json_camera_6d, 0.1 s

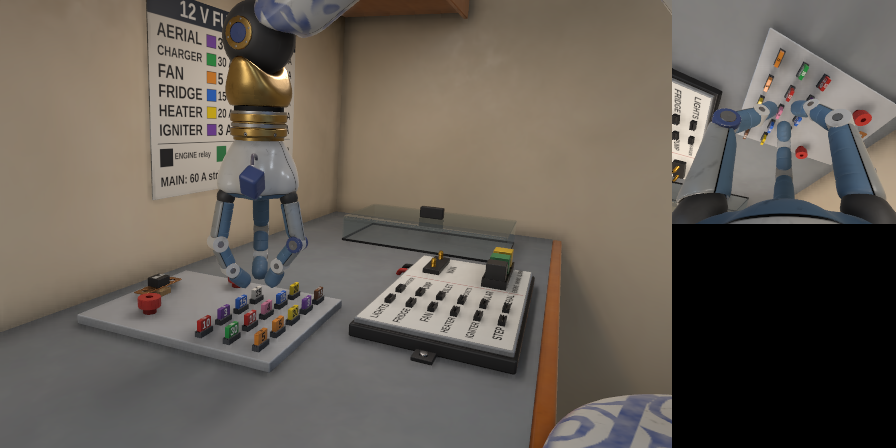R -88 54 563, -4 98 22, -90 -13 41, 20, tips 0 -17 147, 16 9 147, -15 9 147. Base. Camera 254, 5 -98 -21
{"arm": {"position": [-0.088, 0.054, 0.563], "rotation": [-0.425, 0.183, -0.887, -0.905, -0.125, 0.407], "gripper": 0.020, "thumb": [0.000, -0.017, 0.147], "index": [0.016, 0.009, 0.147], "middle": [-0.015, 0.009, 0.147]}, "base": [0.000, 0.000, 0.000]}

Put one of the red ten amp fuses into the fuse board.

{"arm": {"position": [-0.099, 0.071, 0.562], "rotation": [-0.377, 0.186, -0.907, -0.925, -0.123, 0.359], "gripper": 0.019, "thumb": [0.000, -0.018, 0.147], "index": [0.016, 0.009, 0.147], "middle": [-0.015, 0.009, 0.147]}, "base": [0.000, 0.000, 0.000]}
